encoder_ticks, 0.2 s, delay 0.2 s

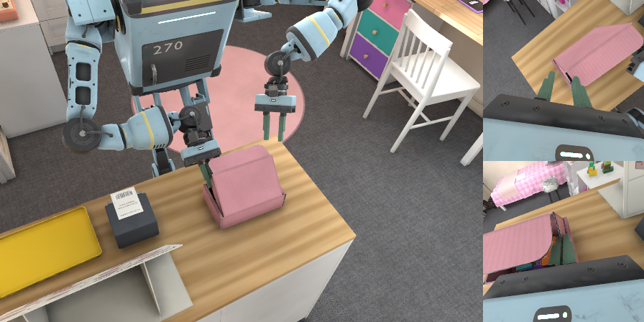R joints 73 25 -97 115 -13 -92 100, 484 -65 99, 89 -2 -45, -4 -100 -5, 2. L joints 134 42 -131 132 40 -49 62, 468 139 206, 58 -26 -77, -69 -67 -29, 33. Torso joints 455. Base. Camera 1114 -348 1034, -55 33 -77, 44 90 7
2881,2336,950,3357,1898,1004,3183,2,3577,2521,561,3554,2509,1487,2751,33,455,0,0,2048

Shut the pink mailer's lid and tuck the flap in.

2883,2337,949,3358,1900,1004,3186,0,3694,2301,512,3367,2983,1651,2231,39,454,0,0,2048
